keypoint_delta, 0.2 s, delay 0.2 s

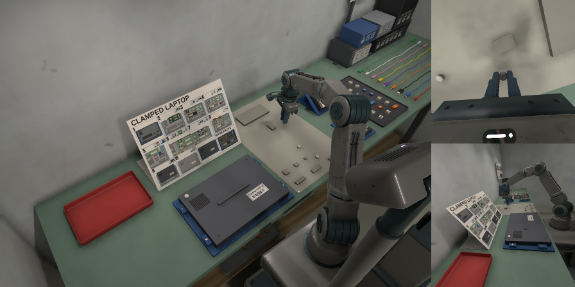R 297 946 1032, 0 100 0, -29 0 96, 14. Base. Camera 986, -1 73 68, 100 2 0

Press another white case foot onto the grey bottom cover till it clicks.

R465456456496500513504500486 B500500500
